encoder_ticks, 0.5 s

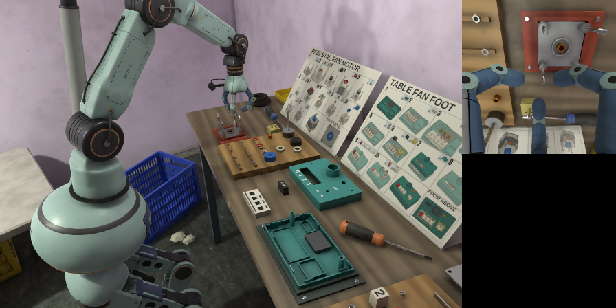R joints -28 23 93 -4 57 -30, 432 237 108, -5 1 -100, 50 87 -2, 38, tips 0 -27 133, 23 13 133, -23 14 133. Torso joints 190. Base. Camera 111 -935 633, 20 84 -50, 95 -28 -9
1735,2310,3108,2003,2693,1701,38,0,-27,133,23,13,133,-23,14,133,190,0,0,2048

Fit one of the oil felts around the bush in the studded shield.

1878,2342,3048,2024,2714,1547,38,0,-27,133,23,13,133,-24,14,133,190,0,0,2048
